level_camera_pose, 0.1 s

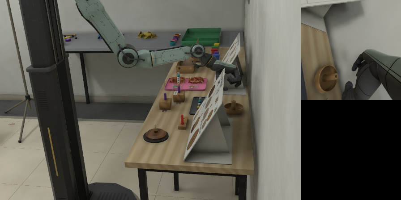R 365 693 1733, 25 86 -44, 94 -11 32, 24, tips 22 26 129, 23 86 130, 8 52 89, -13 48 80. Camera 1621, -3 39 92, 100 6 0
R591673683525586456594489532024t500500500i500500500m500500500r500500500

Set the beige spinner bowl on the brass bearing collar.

R595681683526587458589496546024
